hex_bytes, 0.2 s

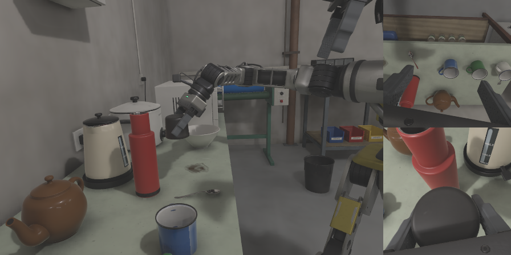R -71 192 751, -64 73 -22, -32 0 95, 71. L 251 -11 468, -33 94 1, -27 -9 -96, 96. Camera 384, -2 25 97, 100 6 0

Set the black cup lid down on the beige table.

5D080C9A685B80679270E800800800800800800218
